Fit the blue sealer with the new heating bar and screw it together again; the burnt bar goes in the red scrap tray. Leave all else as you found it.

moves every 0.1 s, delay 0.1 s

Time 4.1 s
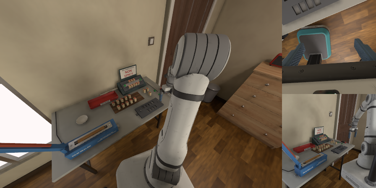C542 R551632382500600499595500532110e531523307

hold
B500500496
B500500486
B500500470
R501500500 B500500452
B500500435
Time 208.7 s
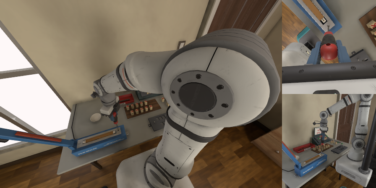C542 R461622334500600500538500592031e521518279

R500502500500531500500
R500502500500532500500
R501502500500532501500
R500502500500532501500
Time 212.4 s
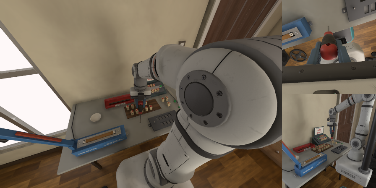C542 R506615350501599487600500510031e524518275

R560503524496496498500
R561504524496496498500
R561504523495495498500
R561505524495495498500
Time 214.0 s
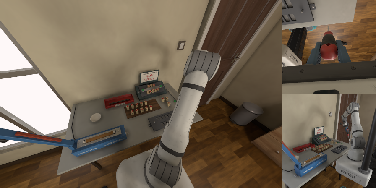C542 R607628388513590459595500531031e556544336

R538528516497497498500
R523535511498498498500
R509537509
R500537512
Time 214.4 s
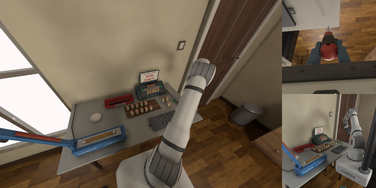C542 R618642393516588456594500533031e564557345

R493533520
R489529528
R489535530
R491537527
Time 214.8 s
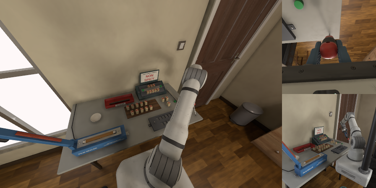C542 R615655403516588455594500533032e565569353

R492536523
R493538520
R495538516
R496535512
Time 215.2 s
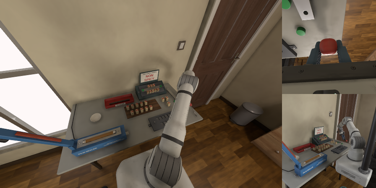C542 R612670412516588455594500533032e565583361

R497529507
R498523504
R499513502
R500505501502500501512
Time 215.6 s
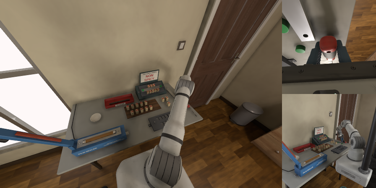C542 R611680414517587454594499534032e565591364

hold
hold
hold
hold
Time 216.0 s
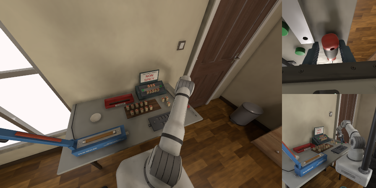C542 R611680414516588455594500534044e565590364

hold
hold
R500487500
R500473500500500500536
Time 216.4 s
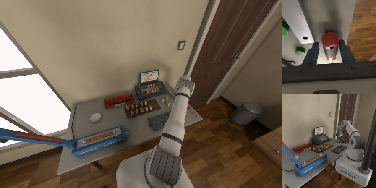C542 R611678414516588456594500533044e565589363

R498459497501500500500
R495451493503500501500
R490447486505500502500
R487448480507500503500
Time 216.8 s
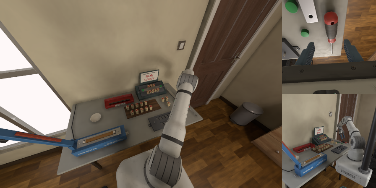C542 R609659411515590460594499534073e562572357

R484453477509500503500
R484457477509500503500
R486467481507500503500
R491478487504501502500
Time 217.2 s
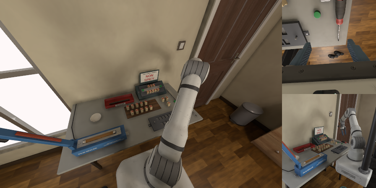C542 R603641402511595471594499534080e557550342

R496490494502501501500
R499496498500500501500
hold
hold
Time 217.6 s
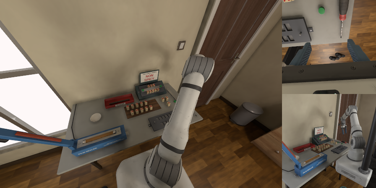C542 R601638400510596473594500533080e556547339

hold
hold
hold
hold
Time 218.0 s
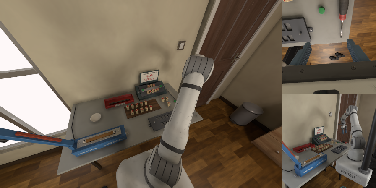C542 R602638400510596473594500533080e556547340

hold
hold
hold
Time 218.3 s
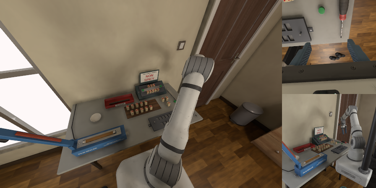C542 R602638400510596473594500533080e556547340

R500500500
done
